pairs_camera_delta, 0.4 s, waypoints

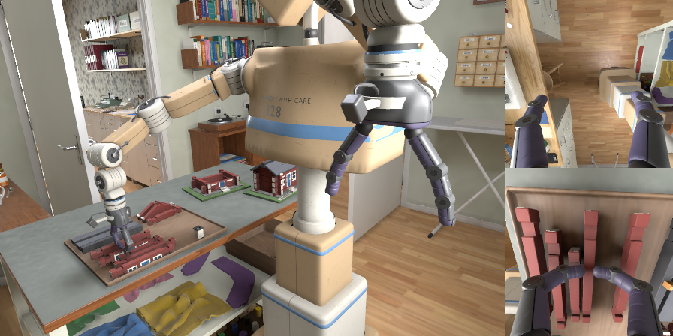R -400 256 1084, 5 95 30, -70 -18 69, 10, tips 0 -13 130, 0 13 131. L 165 38 441, 5 95 30, -71 -17 68, 126, tips 0 75 146, 0 -74 147. Base. Camera 575, -5 -95 -30

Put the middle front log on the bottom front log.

R: position x=+2 y=-47 z=-4 rotation rx=+0.3 ry=+6.7 rz=+2.2 grip=-10 thumb thumb_x=+0 thumb_y=+10 thumb_z=-6 index index_x=+0 index_y=-15 index_z=-9 | L: position x=+0 y=+0 z=+0 | base forward=+0 left=+0 turn_left=+0.0
